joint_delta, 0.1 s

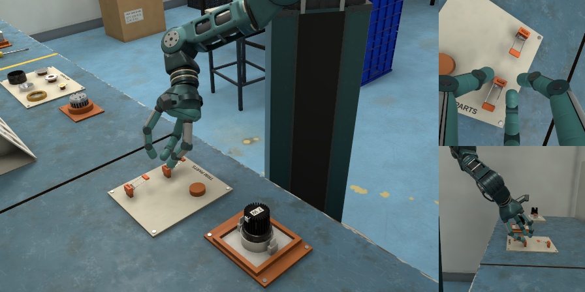R joints 104 13 53 47 -88 15, 134 -385 57, 33 -43 -84, -79 -61 0, 30, tips 0 -36 153, 15 9 153, -15 8 153. Torso joints 837. Base. Camera 889 -272 555, -84 1 -54, 5 100 -5

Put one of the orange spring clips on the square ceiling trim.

R500500500500500500497t500500500i498499499m502499499
